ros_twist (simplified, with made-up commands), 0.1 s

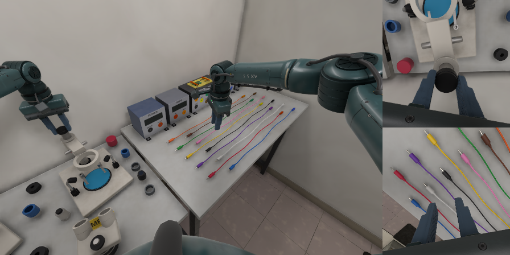R 593 -164 962, 0 0 -100, 99 12 0, 28. L 604 406 983, 0 0 -100, -37 93 0, 32. Base. Camera 113 -10 1370, 75 -9 -65, -12 -99 0

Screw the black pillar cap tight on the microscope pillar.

right_twist: {linear: {x: 0.000, y: 0.000, z: 0.000}, angular: {x: 0.00, y: 0.00, z: 0.00}}
right_gripper: {position: 0.028}
left_twist: {linear: {x: 0.000, y: -0.004, z: -0.005}, angular: {x: 0.00, y: 0.00, z: 0.78}}
left_gripper: {position: 0.047}
cmd_vel: {linear: {x: 0.000, y: 0.000}, angular: {z: 0.00}}
